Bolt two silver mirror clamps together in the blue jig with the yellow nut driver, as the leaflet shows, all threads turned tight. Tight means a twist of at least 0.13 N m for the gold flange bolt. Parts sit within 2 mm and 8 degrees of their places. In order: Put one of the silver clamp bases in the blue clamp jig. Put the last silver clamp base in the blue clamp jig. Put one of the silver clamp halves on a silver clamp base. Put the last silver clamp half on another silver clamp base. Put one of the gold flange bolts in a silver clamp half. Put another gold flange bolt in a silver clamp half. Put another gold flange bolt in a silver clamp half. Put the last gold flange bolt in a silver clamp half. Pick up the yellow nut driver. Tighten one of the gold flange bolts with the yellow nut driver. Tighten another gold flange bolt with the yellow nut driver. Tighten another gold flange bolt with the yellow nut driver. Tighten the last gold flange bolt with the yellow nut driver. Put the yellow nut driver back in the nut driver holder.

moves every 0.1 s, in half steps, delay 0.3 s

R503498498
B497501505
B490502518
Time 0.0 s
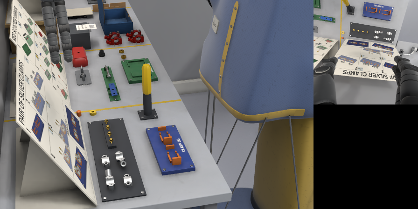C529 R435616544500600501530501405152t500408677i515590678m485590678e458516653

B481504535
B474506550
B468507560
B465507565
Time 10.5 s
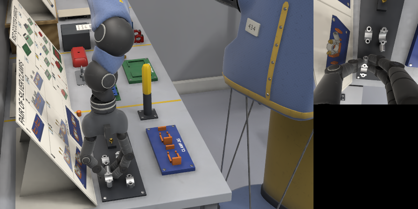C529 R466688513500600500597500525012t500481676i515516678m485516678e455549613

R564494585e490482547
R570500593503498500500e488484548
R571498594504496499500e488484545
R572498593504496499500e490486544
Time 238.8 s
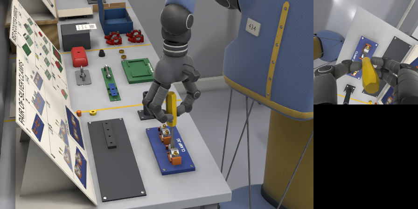C529 R506667536495600496418494442018t500481657i515521659m485520659e486511625

R503500498501542502500
R503500498501584502500e487516485
R503500498500600500500
R503500498500600500500e478522486
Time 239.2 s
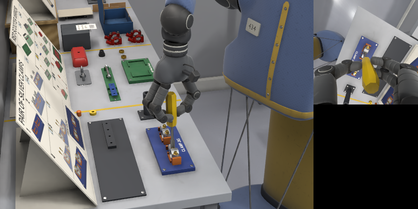C529 R506667536495600496417494445017t500481657i515521659m485520659e485511625

R502500499502600499500
R504500499502600499500e476526488
R503500498501600502500
R503500498501600502500
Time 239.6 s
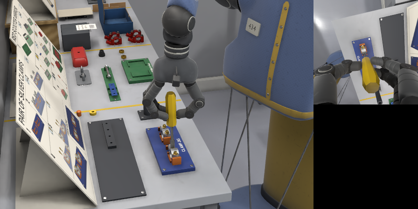C529 R506667536494600500401494515017t500481657i515520659m485520659e482515623

R502500499500602500500e465532496
R500500500502602499500
R502500499502600499500
R503500500500600500500e461536504
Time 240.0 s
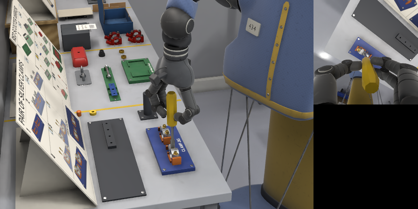C529 R506667536496600505445494584017t500481657i515520659m485520659e475521621

R501500502501600502500
R503500500502600499500e461536508
R503502500502600499500
R503502500500600500500
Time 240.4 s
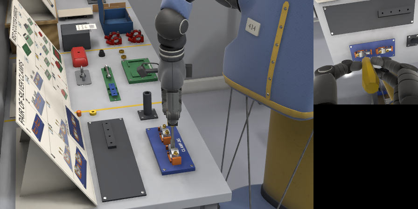C529 R506667536500600506508494600017t500481657i515520659m485520659e469527622

R501500502501598502500e463536514
R503500500502596499500
R503502500502594499500e469532515
R503502500500594500500
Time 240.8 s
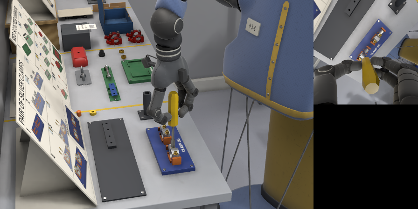C529 R506667536504600504573494568017t500481657i515521659m485520660e460534624

R503502500501596502500
R504502502500596500500e474530512
R503502500500596500500
R504502502502596499500e480526507
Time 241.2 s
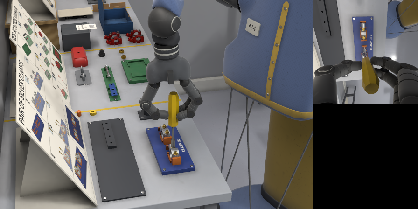C529 R506667536506600500600494504017t500481657i515520659m485520660e454540627

R503502500502578499500
R504502499500540500500
hold
hold
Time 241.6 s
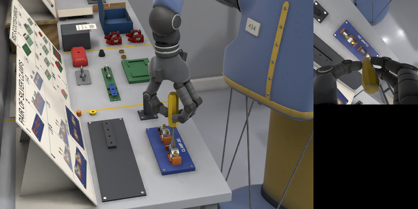C529 R506667536505600496575493434017t500481657i515520659m485520660e449546630

R503502500501536502500
R503502500501570502500e492512499
R504502499500582500500
R504502499500578500500e494514495
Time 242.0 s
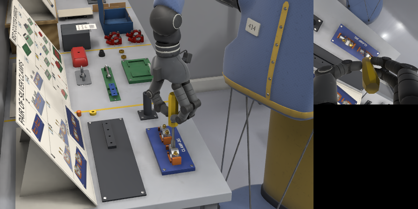C529 R506667536504600495565494424017t500481657i515520659m485520659e448547630

R502502499500550500500
hold
R502502499501504502500
hold
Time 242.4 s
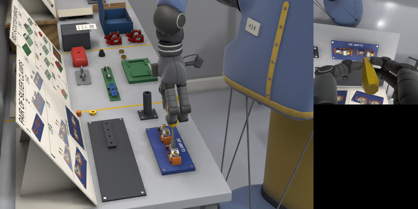C529 R506667536502600494522493403017t500480658i515519659m485521660e447549629

hold
R503502500500494500500t500515491i500488494m500486493
R503502500500486500500t500510495i500492497m500490496
Rt500504499i500497499m500496499
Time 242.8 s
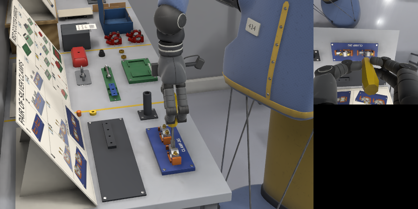C529 R506667536501600494518494402017t500480658i515519659m485521660e447549629

Rt500499500i500501500m500501500
Rt500498500i500502500m500502500
Rt500497500i500502500m500503500
R503500498500498500500i500502500
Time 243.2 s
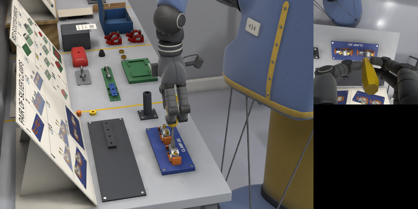C529 R506667536502600494524494403018t500480658i515519659m485521660e447549629

R503498498500496500500m500501500
R503496500500490500500m500499500
R503496500500482500500t500503501i500497501m500496500
R502496499500486500500i500496501m500495500
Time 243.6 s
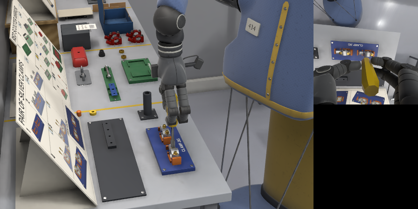C529 R506667536502600494525494403023t500477658i515522659m485524660e447549629

hold
Rt500500499i500500499m500500499
Rt500502498i500500498m500499499
Rt500503497i500499498
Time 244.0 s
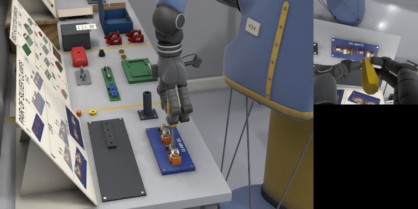C529 R506667536503600494533494406020t500478659i515520660m485521660e447549629

R504498499t500504498i500497499m500497499
R504496499500494500500
R503496500498488501500
R503494500498490501500i500497499
R503490500m500497499
R502484499t500504499
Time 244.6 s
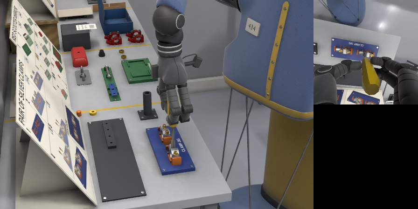C529 R506667536503600494536494407019t500479658i515520660m485521660e447549629

R502482499501494502500e506486505
R503482500501460502500e509482506
R503486500500426500500i500496499e509484506
R500486500500408500500m500496499e509482509
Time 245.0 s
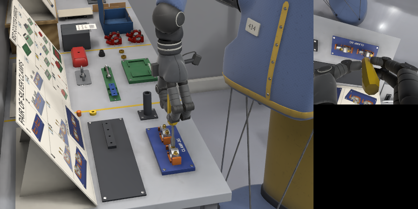C529 R506665536503600494539493408018t500479658i515520660m485520660e448547630

R500484503500406500500e512478506
R502482506500406500500t500504498e515476507
R501484509500406500500e516474505
R501488512500404500500e518474504
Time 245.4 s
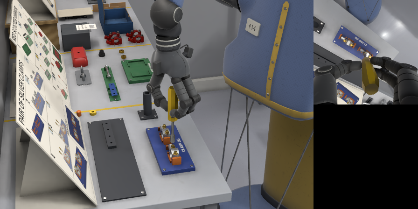C529 R506662536505600496581494442018t500480658i515520660m485520660e451542632

R499494513498404501500e518474504
R499496516498406501500e518476502
R498496518500404500500e521474502
R500496520500402500500e522472504
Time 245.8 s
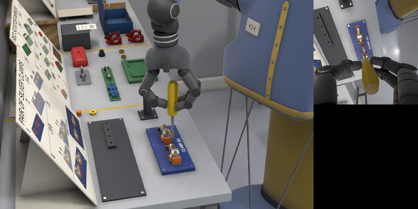C529 R506660538506600500600494500018t500480658i515520660m485520660e454537632

R501498522500402500500e524472502
R500498520498402501500e525470504
R498498521498402501500e524472505
R500496520498400501500e525472507
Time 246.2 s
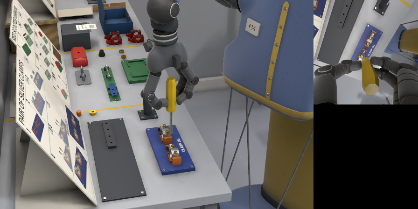C529 R505659543505600505569493573018t500480658i515520660m485520660e460529634

R501498522500400500500e525472507
R502498520501402502500e521474509
R500496517498402501500e523474511
R501496514500400500500e521476515
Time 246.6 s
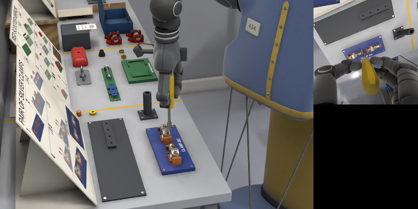C529 R504660547501600506511494599018t500480658i515520660m485520660e464524635

R501496514500400500500e518478514
R501498512500402500500e515482514
R503498508498402501500e515482514
R502498503498400501500e513486515
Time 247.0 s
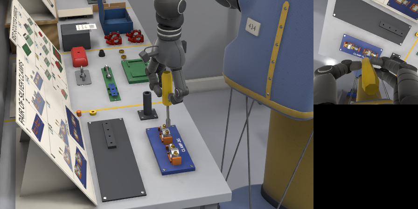C529 R503659551496600505441494580018t500480658i515520660m485520660e470518637

R502496503500400500500
R503496500500420500500
R503496500500460500500e502494506
R503498500500488500500
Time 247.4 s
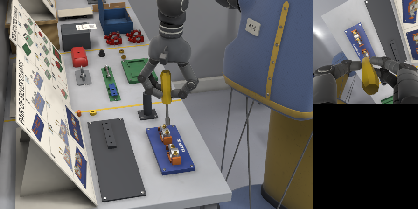C529 R503660553494600501402494519018t500480658i515520660m485520660e474514640

hold
hold
hold
R503510498498502501500
